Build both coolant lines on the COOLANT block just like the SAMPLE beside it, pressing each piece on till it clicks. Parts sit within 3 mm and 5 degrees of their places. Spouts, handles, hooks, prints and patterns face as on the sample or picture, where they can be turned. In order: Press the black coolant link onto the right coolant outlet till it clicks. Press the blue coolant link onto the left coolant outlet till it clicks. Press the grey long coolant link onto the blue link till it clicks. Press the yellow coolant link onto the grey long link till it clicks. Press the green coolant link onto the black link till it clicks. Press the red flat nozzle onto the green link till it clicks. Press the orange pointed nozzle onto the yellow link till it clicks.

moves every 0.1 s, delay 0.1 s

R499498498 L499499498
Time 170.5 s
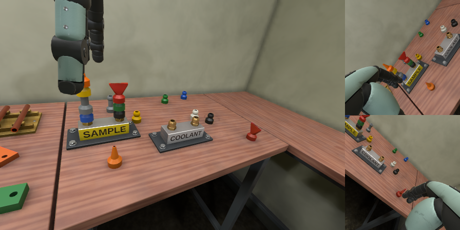C528 R590513295500600500471500596081t513490603i518589604m503590605e621509216 L483507284500600500529500404081t513510603i518411604m503410605e425491235

L495499499
L489501500500502500500
L477504502500504500500
L464507503500506500500
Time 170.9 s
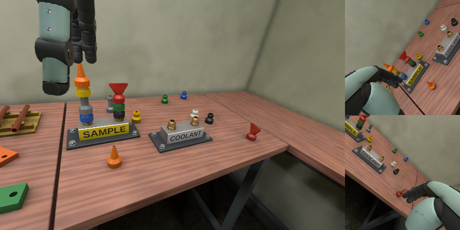C528 R589513295500600500471500596081t513490603i518589604m503590605e620509216 L479508284500600500527500404081t513510603i518411604m503410605e423492235

L455509505500507500500
R499498499 L450510505500507500500e460531499
L449510505500508500500e462533497
L449510506500508500500e465534494
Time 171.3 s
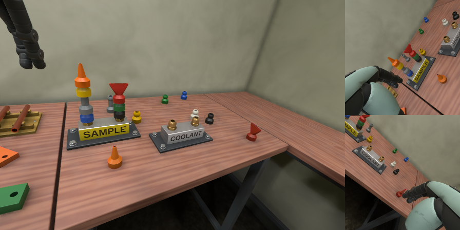C528 R590513295500600500471500596081t513490603i518589604m503590605e621509216 L459513287500600500517500401081t513510603i518411604m503410605e407503234

L449510506500508500500
L449510506500508500500
L449510505500508500500
L449511505500508501500
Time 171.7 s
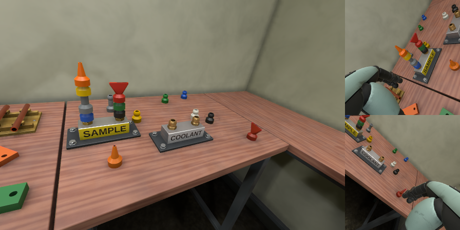C528 R590513295500600500471500596081t513490603i518589604m503590605e621509216 L437518290501600500504500400081t513510603i518411604m503410605e392516230

L450511505500508501500
L452510505500508501500e487523494
L457508505500507501500
L465507504500505500500
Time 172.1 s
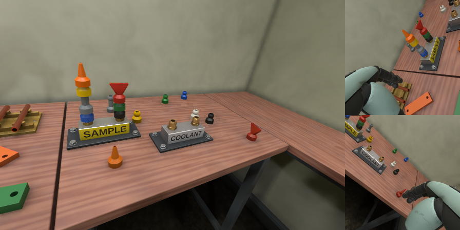C528 R590513295500600500471500596081t513490603i518589604m503590605e621509216 L415523293500600500491500400081t513510603i518411604m503410605e384528224

L476505503500504500500
L485502501
L492500500500501501500
hold
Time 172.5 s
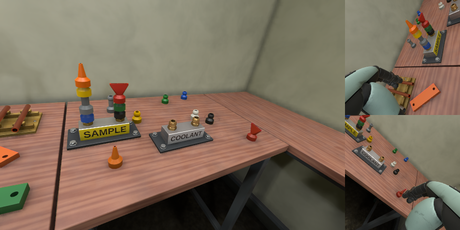C528 R590513295500600500471500596081t513490603i518589604m503590605e621509216 L405525294501600500486500401081t513510603i518411604m503410605e382532222

hold
hold
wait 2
L501497498
hold
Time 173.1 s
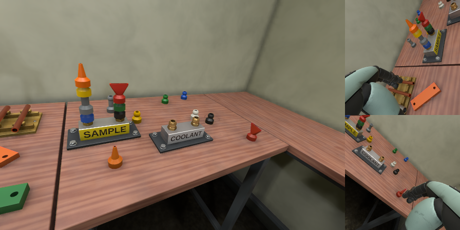C528 R590513295500600500471500596081t513490603i518589604m503590605e621509216 L405525294500600500486500401081t513510603i518411604m503410605e382532222

hold
L500498498
R501499500
R505500506500500503500
R511503516501500508500e510511517
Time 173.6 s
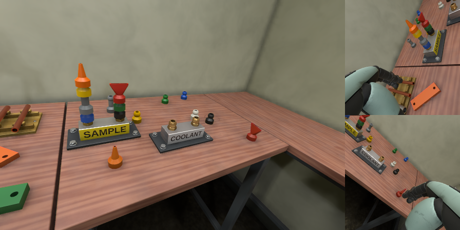C528 R590513296499600500471500596081t513490603i518589604m503590605e621509217 L405525294500600500486500401081t513510603i518411604m503410605e382532222

R518508528501501512500e515519528
R520515540499501515500e516524539
R517523552498501517500e513527549
R509531563497501516500e507528559
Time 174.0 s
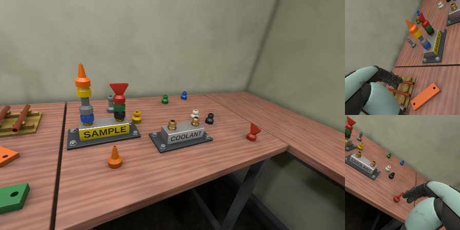C528 R597518310479598499472495596081t513490603i518589604m503590605e627517227 L405525294500600500486500401081t513510603i518411604m503410605e382532222

R495537571495500512500e497527568
R479540575494499508500
R464539574495499503500e472513572
R452534568496499496500e461504567
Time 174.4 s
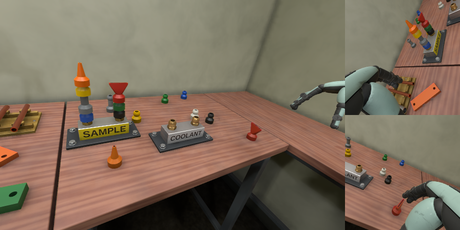C528 R592535342462592490472499596081t513490603i518589604m503590605e625527255 L405525294500600500486500401081t513510603i518411604m503410605e382532222

R444521559499499490500e451493560
R443510549502499487500e446487550
R447498539506499484500e446482537
R455489530508500483500e448480527
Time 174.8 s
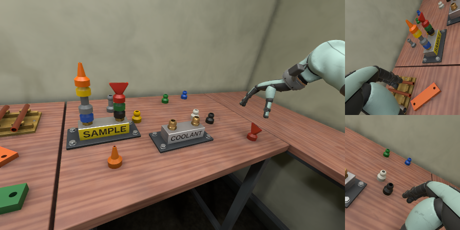C528 R569544366477596487469506595081t513490603i518589604m503590605e606526280 L405525294500600500486500401081t513510603i518411604m503410605e382531221

R465482522509501485500e454480518
R474480515508501488500e462485511
R483483508506501491500e472490507
R491491503504500495500e484495504
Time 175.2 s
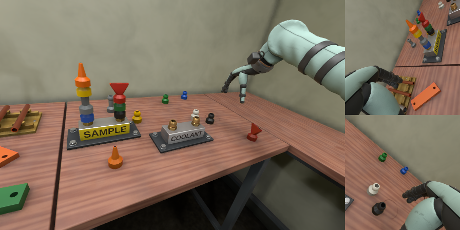C528 R556538376497600497471502596081t513490603i518589604m503590605e588517288 L405525294500600500486500401081t513510603i518411604m503410605e382531222

hold
hold
R501498498
hold
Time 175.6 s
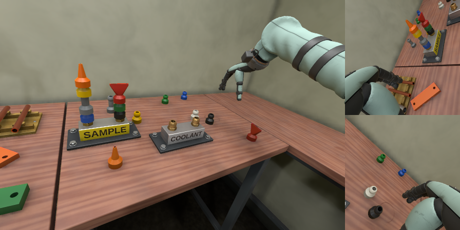C528 R555537377500600500471500596081t513490603i518589604m503590605e584516289 L405525294500600500486500401081t513510603i518411604m503410605e382532222

R500500499t500504501i500496501m500496500
R498505502501500499500t500510501i500490501m500490500
R496513507502500499500t500511501i500488501m500488500
R494523513503500498500t500513500i500488500m500488500
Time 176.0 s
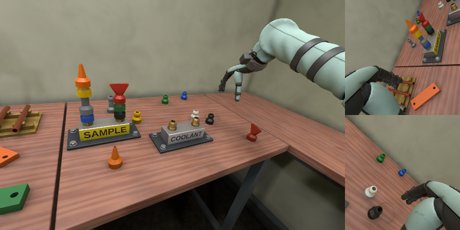C528 R554539379501600501471500596075t513496605i518582606m503584605e584516289 L405525294500600500486500401081t513510603i518411604m503410605e382532222

R492530518504500498500t500511500i500489500m500488500
R490534520504501498500t500502500i500499500m500499500
R491533518504501498500t500513500i500491500m500494500
R493528513504500498500t500504500i500497500m500497500
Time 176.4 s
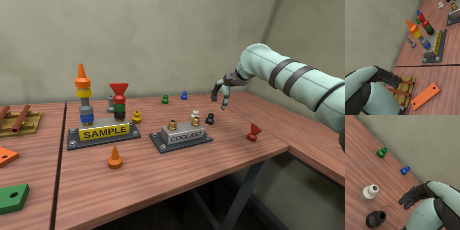C528 R550553387504600505471496596055t513506605i518572606m503574605e580522293 L405525294500600500486500401081t513510603i518411604m503410605e382532222

R495521508503500498500t500509500i500495500m500496500
R497514503502500499500t500499500i500500499m500499500
R500508500m500498500
R501502498501500500500i500501500
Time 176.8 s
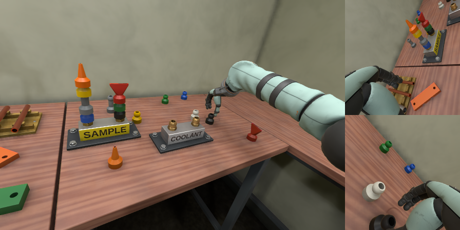C528 R548562391506599509471493595044t513512605i518568605m504570605e578527296 L405525294500600500486500401081t513510603i518411604m503410605e382532221

hold
hold
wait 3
R500497496
hold
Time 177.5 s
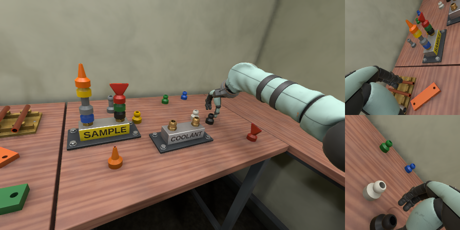C528 R548562391506599510471493595045t513511605i518569605m504568605e579528296 L405525294500600500486500401081t513510603i518411604m503410605e382532222

hold
hold
R500504499t500502500i500497500m500497500
R500509499t500505500i500495500m500495500
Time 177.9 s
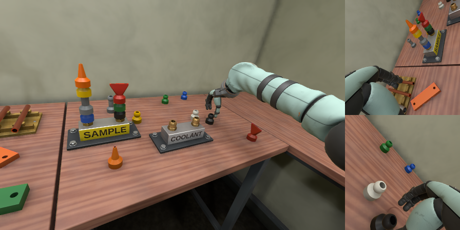C528 R548562391506599510471493595045t513511605i518569605m504568605e579527296 L405525294500600500486500401081t513510603i518411604m503410605e382532222

R500511498m500495500
R501510498t500505500i500495500m500495500
R501506498t500505500i500495500m500495500e495502503
R500503498i500494500m500495500
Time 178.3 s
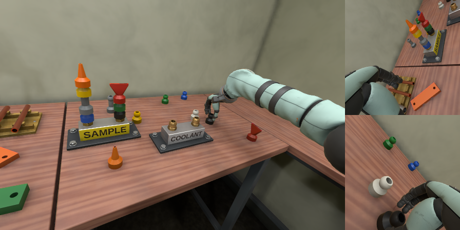C528 R548568391506599510471493595035t513516605i518563605m504562605e580529296 L405525294500600500486500401081t513510603i518411604m503410605e382532221

R500500498t500505500i500494500m500495500
R501500498t500505500i500494500m500495500
Rt500505500i500494500m500495500
Rt500506500i500494500m500495500
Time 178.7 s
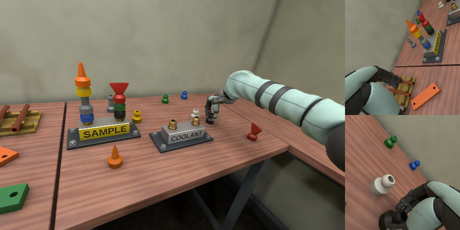C528 R549568391506599510471493595023t513521605i518556606m504557605e580528296 L405525294500600500486500401081t513510603i518411604m503410605e382531221

Rt500505500i500494500m500495500
Rt500500499i500499500m500494500
Rt500505498i500496498m500498499
R500499498t501513496i500493497m500497498
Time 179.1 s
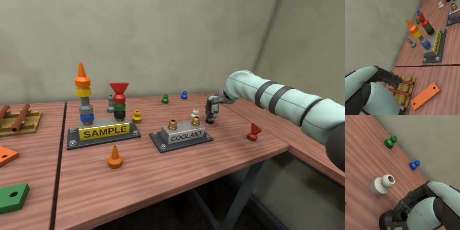C528 R549568391506599510471493595018t513522605i518553606m504552606e580528296 L405525294500600500486500401081t513510603i518411604m503410605e382531222

Rt501520494i499490496m500497497
Rt502520494i499490497m500496498
R500497498t501515495i499491497
R500492498t502512497i500493498
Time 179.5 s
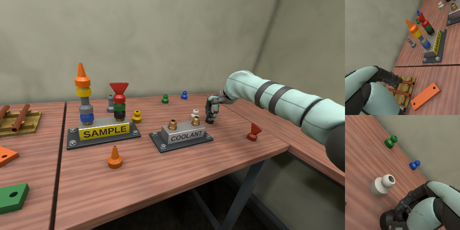C528 R549568391507599510471493595015t512525604i517552605m503553605e580528296 L405525294500600500486500401081t513510603i518411604m503410605e382531221

R499487496500499499500i500492498
R495479490500496499500
R490473483500493500500
R484471475500491501500
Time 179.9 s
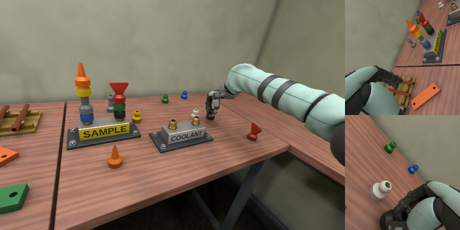C528 R547562389507599510467493594015t513524604i518552605m503553605e580526295 L405525294500600500486500401081t513510603i518411604m503410605e382531221

R479471469500490500500t501513496i499492497
R477472466499490500500t501514496i499491497
R476475466499489500500t502516495i499490496m500494498
R477479467499490500500t502517494
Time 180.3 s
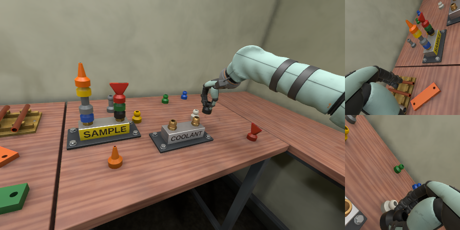C528 R537550376505599511453493588015t513525604i518551605m503553605e586520290 L405525294500600500486500401081t513510603i518411604m503410605e382531222

R479484469499491500500e503490493
R483493474500493501500
R487501480500494501500
R493505489499496500500
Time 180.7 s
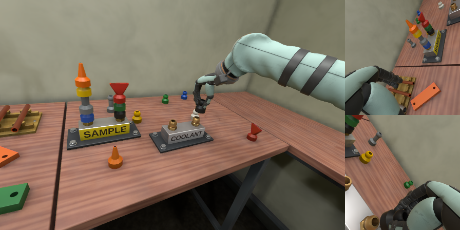C528 R529546364504599512443493582014t513525604i518551605m503553605e590516286 L405525294500600500486500401081t513510603i518411604m503410605e382531222

R497506495499497500500t501513496i500491497
R499503498t501511497i500492498m501495498
R501500499
hold
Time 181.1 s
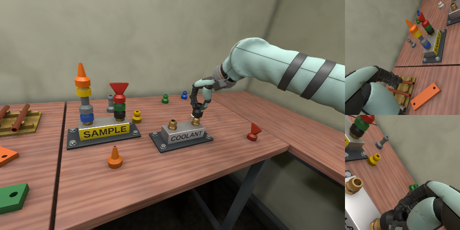C528 R527548362503599511440493579015t513525604i518551605m503553605e591516286 L405525294500600500486500401081t513510603i518411604m503410605e382531222

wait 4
R500499499
hold
hold
R501501499
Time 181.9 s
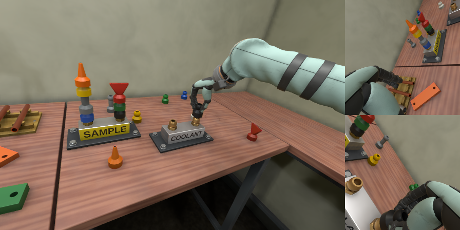C528 R527548362503599511440493579015t513525604i518551606m504553605e591517286 L405525294500600500486500401081t513510603i518411604m503410605e382531222

R501504498
R501506498
R501507498
R500507499
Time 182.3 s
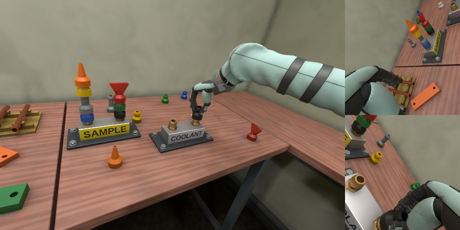C528 R527551362503599511440493580015t513525604i518551606m504553605e592517286 L405525294500600500486500401081t513510603i518411604m503410605e382531222

R500506499
R501505499
R501505498
R501506498t501513497i499492497
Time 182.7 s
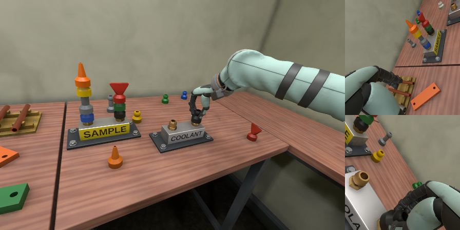C528 R527554362503599511440493579015t513525604i518551605m504553605e592518287 L405525294500600500486500401081t513510603i518411604m503410605e382532222

R501507499t502514496i499491497
Rt502515495i499490496m501493497
Rt502515495i499489496
hold
Rt502516495m500494498
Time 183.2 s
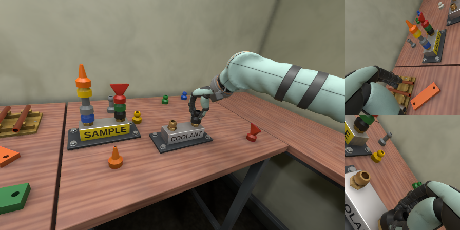C528 R527554363503599512440493580015t512525604i518552605m503554605e592519288 L405525294500600500486500401081t513510603i518411604m503410605e382532223

hold
R501504500
R501501500
R501498500
R501496500
hold
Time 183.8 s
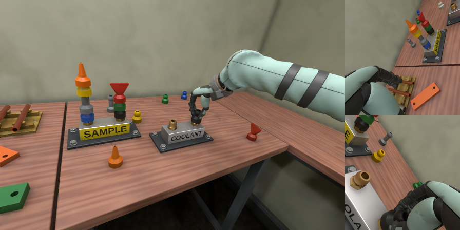C528 R527554362504599511440494580014t513525604i518551605m503553605e592519287 L405525294500600500486500401081t513510603i518411604m503410605e382532222

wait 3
Rt501513496i500492497m500496499
R501498499t500504499i500497499m500499500
Rt500499500i500501500m500501500
R500497499t500499500i499501500m500501500
R500496499t500498500i499502500m500502500
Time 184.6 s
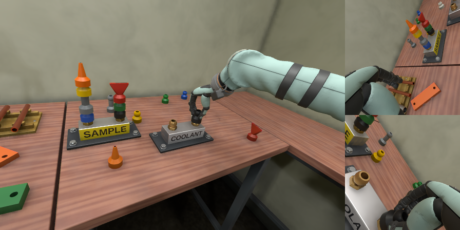C528 R528554362504599511440493579016t513524604i518552605m503554605e592519287 L405525294500600500486500401081t513510603i518411604m503410605e382531222

R501494499t500498500i500502500m500503500
R501490498t500495500i500507500m500506500
R502488498t499489500i500514500m500511500
R509488501499499500500t500487499i500515499m500511499
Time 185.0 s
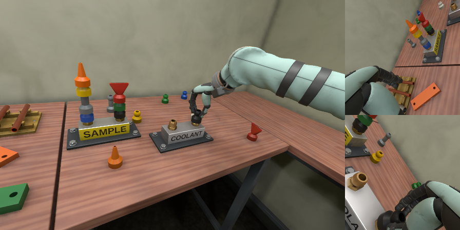C528 R528552362503599511440493580023t513521605i518555606m503557605e592518286 L405525294500600500486500401081t513510603i518411604m503410605e382531221

R519490505497499501500t500492500i500510500m500508500
R529500508495500501500i500503500
R535509509495499501500e506509501
R533512509496499502500e505509502
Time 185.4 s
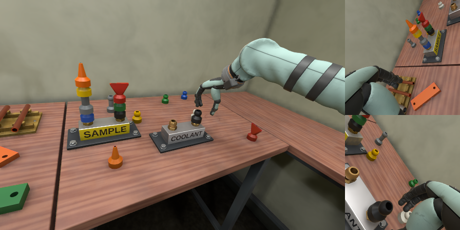C528 R535549364502600506439496579046t513510604i518569605m503567605e594519286 L405525294500600500486500401081t513510603i518411604m503410605e382531222

R528511507496500501500m501501500
R519508504497500500500
R511504501
R505500500
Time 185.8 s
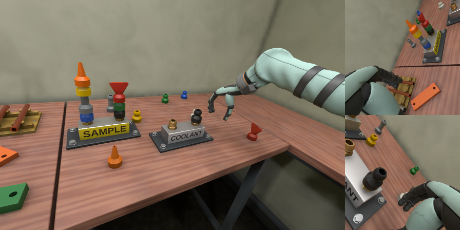C528 R547554368501600500438500579046t513510605i518568606m503568605e597522286 L405525294500600500486500401081t513510603i518411604m503410605e382531222

R502499499500500500500
hold
hold
hold
B502495505
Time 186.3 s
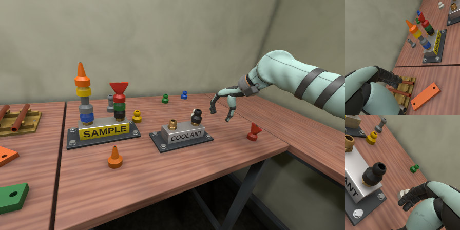C528 R549555368501600500438500579046t513510605i518568606m504568605e597523286 L405525294500600500486500401081t513510603i518411604m503410605e382531222

B505486513
B510476521
R503501501 B514467529
B517458536
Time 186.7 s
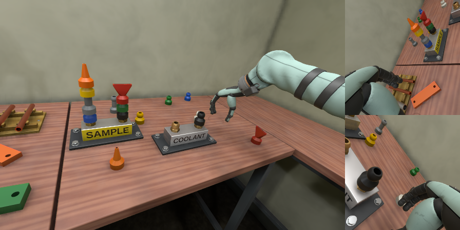C528 R549554368501600501438500579046t513510605i518568606m504568605e598523287 L405525294500600500486500401081t513510603i518411604m503410605e383532223

B520452543
B522447548
B524443551
B526440554
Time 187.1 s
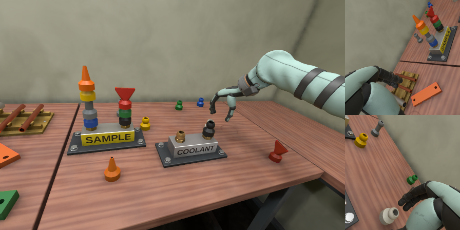C528 R548555368501600500438500579046t513510605i518568606m504568605e597523286 L405525294500600500486500401081t513510603i518411604m503410605e382531222

B526439555
B526440553
B525443551
B522447548
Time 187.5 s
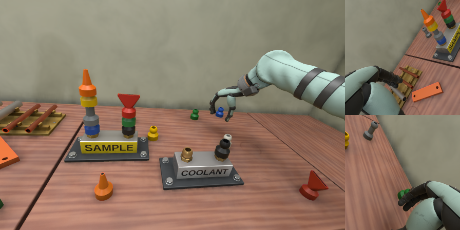C528 R548555368500600500438500579046t513510605i518568606m504568605e596523286 L405525294500600500486500401081t513510603i518411604m503410605e382531222

R499498498500500500500 B519453543
B517459536
B514467529
B510477521
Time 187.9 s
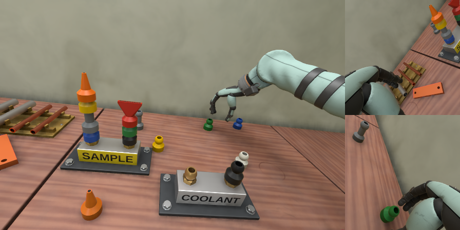C528 R548555368500600500438500579046t513510605i518568606m504568605e596523286 L405524293500600500486500401081t513510603i518411604m503410605e381531221

B505486513
hold
hold
R499497497
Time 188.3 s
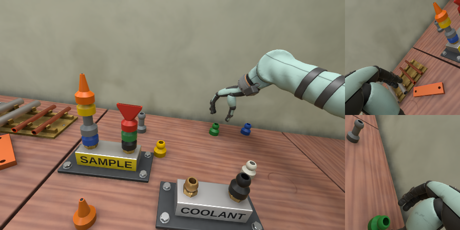C528 R548555368500600500438500579046t513510605i518568606m504568605e597522285 L405524293500600500486500401081t513510603i518411604m503410605e381531221

hold
hold
hold
hold
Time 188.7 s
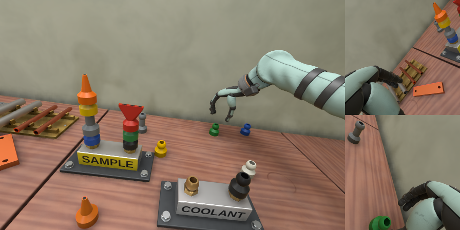C528 R548555368500600500438500579046t513510605i518568606m504568605e597523286 L405525294500600500486500401081t513510603i518411604m503410605e382531222

hold
hold
hold
R505499497
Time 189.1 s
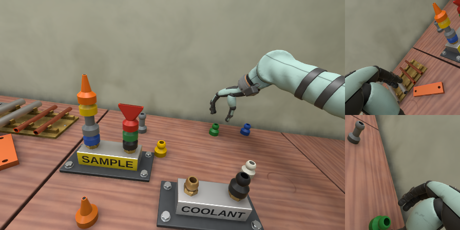C528 R548555368500600500438500579046t513510605i518568606m504568605e597523286 L405525294500600500486500401081t513510603i518411604m503410605e382531222

R512499494501500500500
R522500490502500500500
R530502489503500499500
R534502492503500499500
